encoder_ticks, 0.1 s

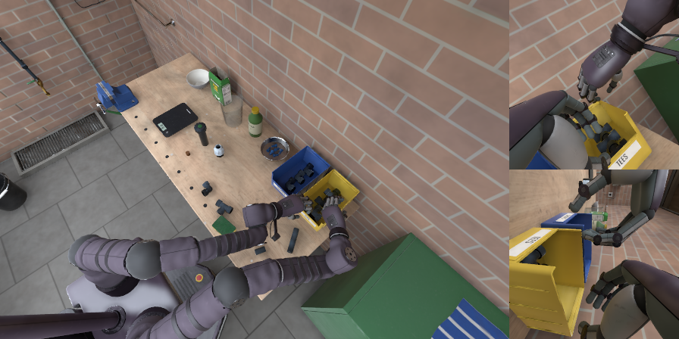R joints -10 59 -47 70 -74 -64 0, 879 -253 1052, 84 5 -54, 4 99 16, 28, tips 15 20 140, 21 63 141, 4 63 140, -12 64 136, -27 66 121. L joints -61 68 -44 81 10 -9 21, 756 -168 1027, 43 -19 -88, -85 25 -47, 31, tips 15 -19 139, 21 -65 141, 4 -65 140, -12 -66 136, -27 -68 121. Torso joints 550. Camera 401 -301 2000, 31 38 -88, 77 -64 -1
1937,2721,1516,2844,1211,1317,2047,28,15,20,140,21,63,141,4,63,140,-12,64,136,-27,66,121,1354,2818,1547,2969,2159,1944,2290,31,15,-19,139,21,-65,141,4,-65,140,-12,-66,136,-27,-68,121,550

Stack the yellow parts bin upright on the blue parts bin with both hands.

1933,2746,1499,2819,1196,1339,1991,28,15,20,140,21,63,141,4,63,140,-12,64,136,-27,66,121,1353,2865,1524,2924,2163,1976,2295,31,15,-19,139,21,-65,141,4,-65,140,-12,-65,136,-27,-68,121,550
